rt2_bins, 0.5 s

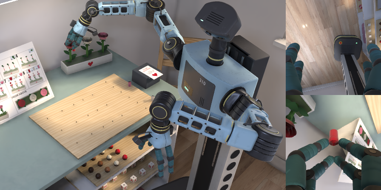R 399 -679 1038, 47 -15 -87, 33 94 1, 15, tips 18 -15 131, 19 17 131, -19 8 131, -19 -6 131. L 447 233 1110, 0 0 -100, 0 -100 0, 112, tips 19 66 131, 19 -66 131, -19 -66 131, -19 66 131. Base. Camera 960 917 2012, -43 -67 -61, -87 49 8

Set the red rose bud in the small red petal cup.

0 113 55 121 128 128 68 254 128 128 128 128 128 128 128 128 128 128 128 128 128 128 128 128 128 128 0 128 128 128 128 128 128 128 128 128 128 128 128 128 128 128
